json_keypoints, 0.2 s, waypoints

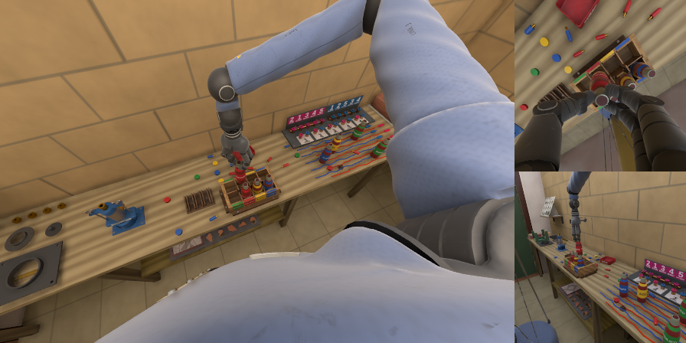R 597 -62 1072, -1 -2 -100, -55 -83 2, 13, tips 0 -19 176, 15 17 178, -15 16 178. Base. Head -15 57. Camera 126 -23 1725, 52 -14 -84, -26 -97 0
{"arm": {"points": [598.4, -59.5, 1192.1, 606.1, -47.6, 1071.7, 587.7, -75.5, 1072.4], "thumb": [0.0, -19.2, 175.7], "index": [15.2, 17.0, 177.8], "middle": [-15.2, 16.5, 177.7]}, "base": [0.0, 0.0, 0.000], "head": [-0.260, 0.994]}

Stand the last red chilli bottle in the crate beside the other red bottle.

{"arm": {"points": [598.1, -60.2, 1187.4, 602.0, -54.1, 1067.2, 591.0, -70.8, 1067.6], "thumb": [0.0, -2.2, 168.0], "index": [15.2, 2.8, 172.1], "middle": [-15.2, 1.6, 171.7]}, "base": [0.0, -0.1, 0.000]}
